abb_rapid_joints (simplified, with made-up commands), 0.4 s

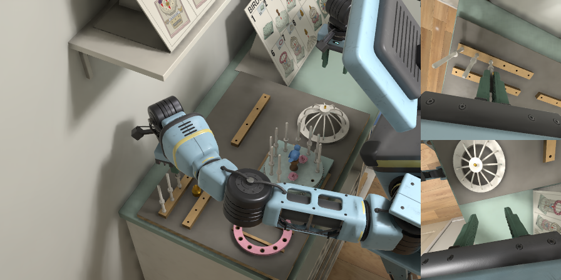R joints 133 58 -88 124 103 -97 -24, 416 -252 978, 0 0 -100, 100 1 0, 52. L joints 129 25 -101 56 101 -89 40, 662 238 931, 0 0 -100, 17 -99 0, 6. Torso joints 365. Base. Camera 41 997 2196, 35 -53 -77, -87 -49 -6
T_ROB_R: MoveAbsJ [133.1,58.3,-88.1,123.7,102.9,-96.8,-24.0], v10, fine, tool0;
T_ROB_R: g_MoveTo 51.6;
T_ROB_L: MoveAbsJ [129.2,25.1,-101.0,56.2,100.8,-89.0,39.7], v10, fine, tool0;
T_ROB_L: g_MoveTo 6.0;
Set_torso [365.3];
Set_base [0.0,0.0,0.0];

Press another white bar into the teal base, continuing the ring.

T_ROB_R: MoveAbsJ [133.2,58.3,-88.0,123.7,103.0,-96.9,-24.0], v10, fine, tool0;
T_ROB_L: MoveAbsJ [134.8,32.7,-100.1,75.3,102.5,-91.5,51.1], v200, fine, tool0;
T_ROB_L: g_MoveTo 0.0;
